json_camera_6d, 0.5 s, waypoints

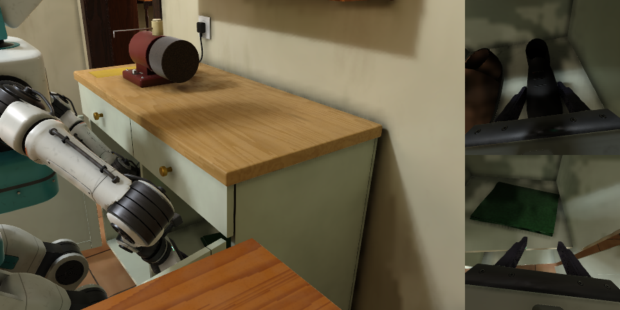R -69 328 1102, 60 56 56, 42 38 -83, 80. L -224 162 1591, 60 44 66, 57 34 -75, 80. Camera 1226, 1 -91 -41
{"right": {"position": [-0.069, 0.328, 1.102], "rotation": [0.680, -0.733, 0.009, 0.419, 0.379, -0.825], "gripper": 0.080}, "left": {"position": [-0.224, 0.162, 1.591], "rotation": [0.556, -0.830, 0.048, 0.572, 0.340, -0.746], "gripper": 0.080}}

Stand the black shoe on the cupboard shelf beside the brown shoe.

{"right": {"position": [-0.069, 0.328, 1.102], "rotation": [0.680, -0.734, 0.009, 0.419, 0.379, -0.825], "gripper": 0.080}, "left": {"position": [-0.224, 0.170, 1.595], "rotation": [0.557, -0.830, 0.040, 0.566, 0.344, -0.749], "gripper": 0.116}}
